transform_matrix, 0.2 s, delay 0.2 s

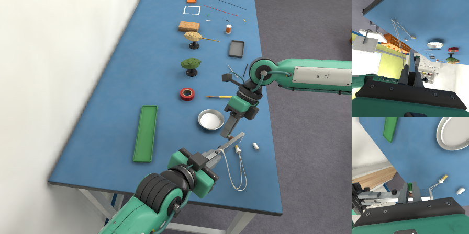R 648 -109 140, -15 56 -81, 21 -79 -58, 11. L 584 -9 186, 24 -86 -45, 96 26 1, 12. Camera 378 207 727, 54 -29 -79, -51 -86 -3
right matrix: 0.967 0.210 -0.146 0.648 0.256 -0.787 0.562 -0.109 0.003 -0.580 -0.814 0.140; gripper: 0.011
left matrix: -0.110 0.964 0.241 0.584 0.437 0.265 -0.859 -0.009 -0.892 0.011 -0.451 0.186; gripper: 0.012

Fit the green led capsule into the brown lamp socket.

right matrix: 0.966 0.211 -0.147 0.648 0.257 -0.787 0.561 -0.110 0.003 -0.580 -0.814 0.139; gripper: 0.034
left matrix: -0.110 0.964 0.244 0.584 0.435 0.267 -0.860 -0.008 -0.894 0.011 -0.448 0.186; gripper: 0.000
